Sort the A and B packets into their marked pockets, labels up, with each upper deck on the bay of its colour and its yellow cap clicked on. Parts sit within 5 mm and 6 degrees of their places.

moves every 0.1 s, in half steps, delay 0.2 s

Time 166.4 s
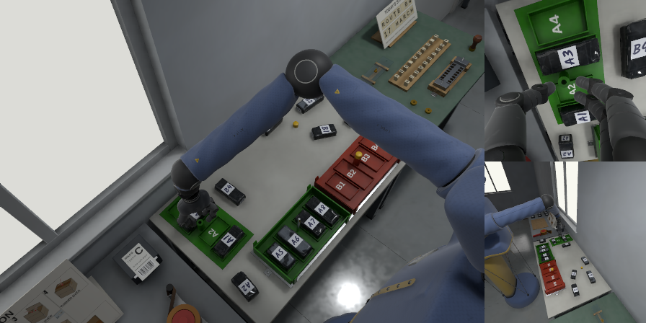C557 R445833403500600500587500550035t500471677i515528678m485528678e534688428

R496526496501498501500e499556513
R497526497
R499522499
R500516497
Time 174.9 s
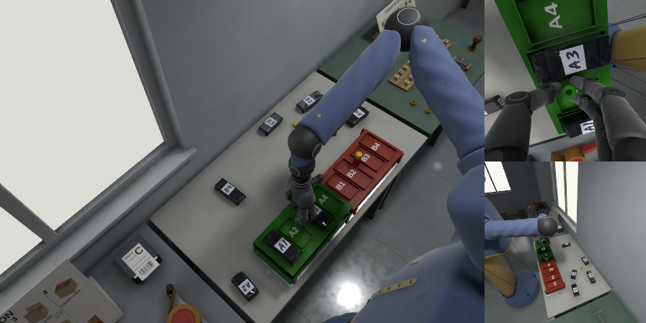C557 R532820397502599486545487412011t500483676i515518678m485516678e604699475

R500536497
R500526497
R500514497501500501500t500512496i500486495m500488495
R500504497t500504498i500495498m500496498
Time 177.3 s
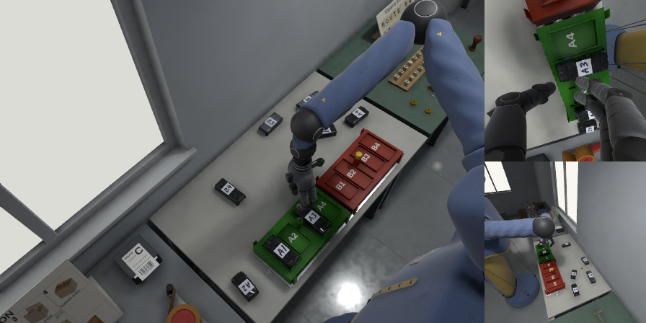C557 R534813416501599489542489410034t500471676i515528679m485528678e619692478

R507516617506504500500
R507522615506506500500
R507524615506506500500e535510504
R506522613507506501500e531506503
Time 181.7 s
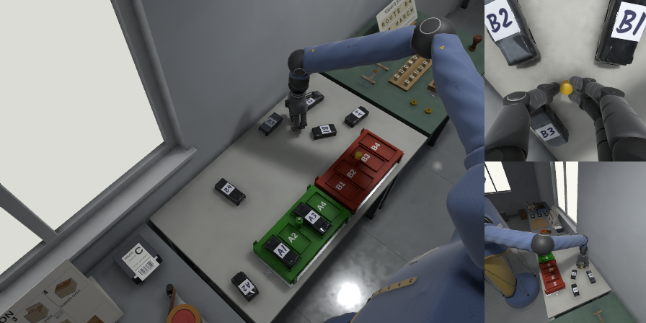C557 R541848517500600500526500404015t500480677i515517679m485517678e630710481

R493466388500494500500t500518493i500487495m500491495e507478499
R490464380499494499500t500518492i500486494m500488494e501478499
R490464380499494499500t500518492i500484493m500487494
R493466380499494499500t500518492i500483493m500486494
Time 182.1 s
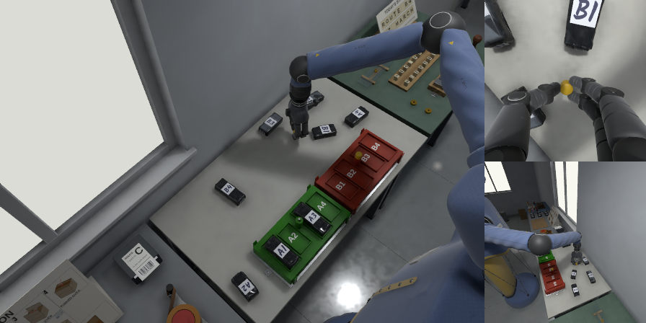C557 R539841496499600501531501405011t500482676i515516678m485515678e634704481

R493466380499492499500
R493464380499492499500e484486499
R491464378497494500500e473484496
R491466378497494500500e470484496
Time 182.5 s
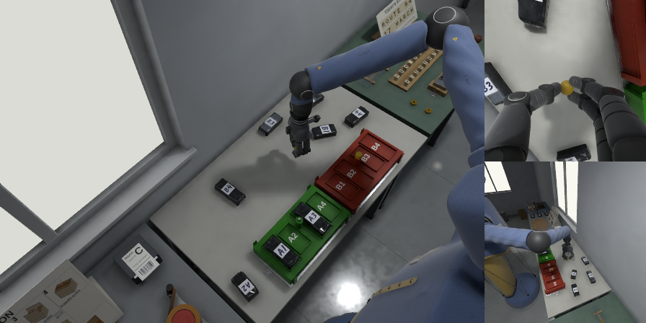C557 R537833470500600502536502407010t500483676i515516678m485515677e633700480

R491468378499494499500
R491466378499494499500
R491466378499492499500
R491466378499492499500e442484490
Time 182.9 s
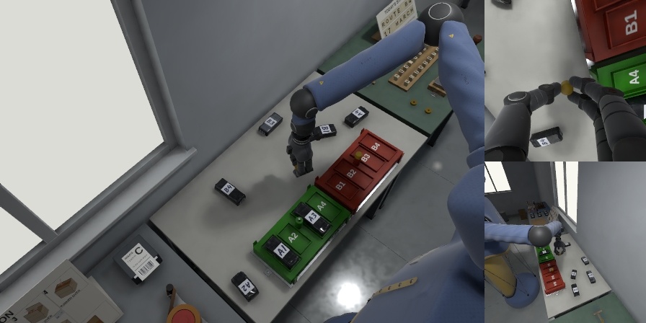C557 R535826443500600502540502408010t500483676i515516678m485515677e624697479

R490468380499494499500e432482486
R490472377499494499500e428486485
R493478383497494500500e431492482
R494486401497494500500
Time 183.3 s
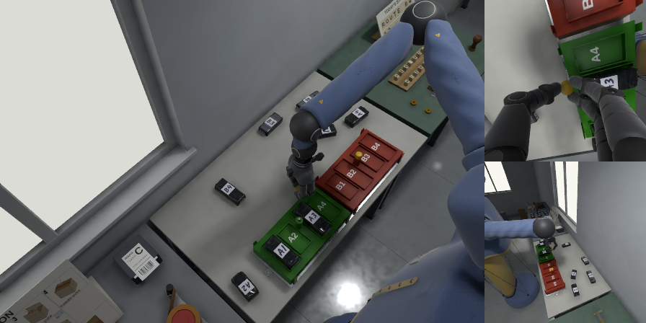C557 R534820420500600502544502410010t500483676i515516678m485515677e613693477

R494496426499496499500
R496506453499498499500t500516494i500485494m500488496
R497510475t500512495i500488495m500491497
R500508489
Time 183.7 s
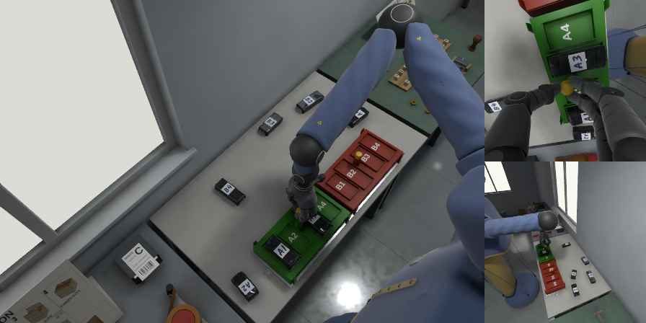C557 R532817399500600501548501412010t500483676i515516678m485515677e597692472

hold
hold
hold
hold
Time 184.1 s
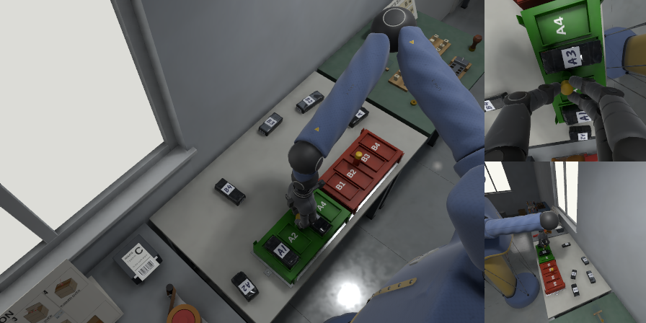C557 R532819396500600501548501412011t500482676i515516678m485515678e594694472

R501500499
R503504500500498500500
R503506500
R501508499
R500508497500500500500
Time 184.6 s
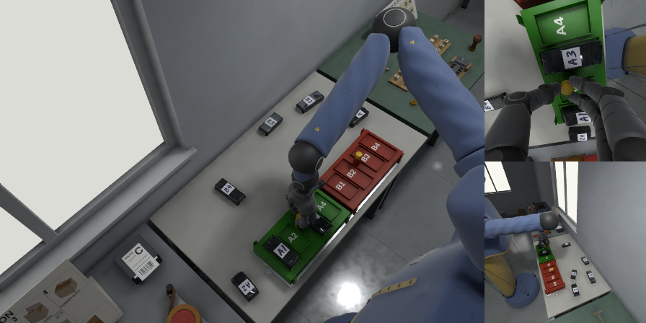C557 R532820397500600500549500413011t500482676i515516678m485515678e595694472

R500508497
R500510497
R500510497
R500506497
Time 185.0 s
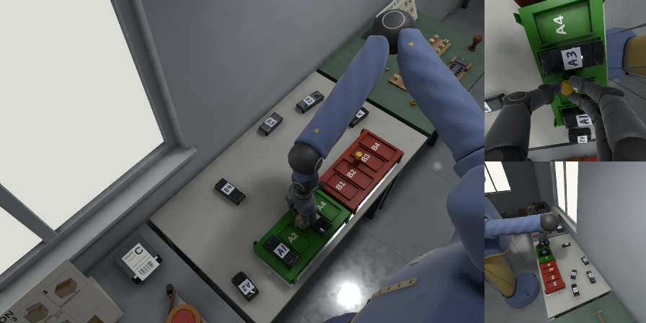C557 R532823397500600500549500413011t500482676i515516678m485515678e595697472

Rt500513495i500487495m500490496
R501502499t500515494i500486495m500489496
Rt500517493i500484494m500487495
R500498497t500518492i500483493
hold
